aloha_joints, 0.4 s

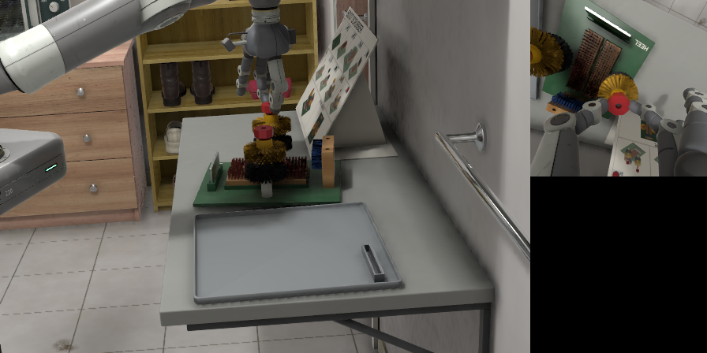R joints -25 65 73 69 -92 102 -75, 409 577 167, 0 0 -100, -67 74 0, 31, tips 0 -28 175, 30 110 168, 0 26 177, -30 112 167. Torso joints 720. Camera 1122 -1168 690, -36 86 -35, 93 37 -5
[-0.438, 1.128, 1.270, 1.201, -1.603, 1.780, -1.316, 0.20, 0.000, -0.028, 0.175, 0.030, 0.110, 0.168, 0.000, 0.026, 0.177, -0.030, 0.112, 0.167, 0.720]

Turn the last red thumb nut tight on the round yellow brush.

[-0.433, 1.144, 1.290, 1.201, -1.628, 1.792, -0.610, 0.10, 0.000, 0.000, 0.163, 0.030, 0.098, 0.176, 0.000, -0.018, 0.156, -0.030, 0.103, 0.173, 0.722]
